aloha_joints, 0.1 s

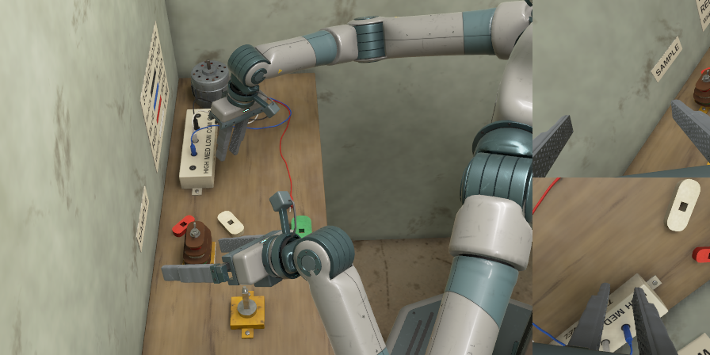R joints 69 6 -66 80 -125 93 -94, 702 63 98, 23 12 -97, 35 92 20, 30. L joints -12 59 45 142 -120 80 0, 496 498 315, 87 1 -49, -22 -89 -40, 128. Torso joints 683. Base. Camera 31 1073 1257, 34 -60 -72, -89 -45 -5
[-0.206, 1.033, 0.782, 2.479, -2.096, 1.394, 0.008, 1.00, 1.199, 0.108, -1.158, 1.389, -2.185, 1.630, -1.645, 0.23, 0.683, 0.000, 0.000, 0.000]

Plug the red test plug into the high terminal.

[-0.206, 1.033, 0.782, 2.479, -2.096, 1.394, 0.008, 1.00, 1.153, 0.123, -1.068, 1.409, -2.079, 1.681, -1.552, 0.23, 0.683, 0.000, 0.000, 0.000]
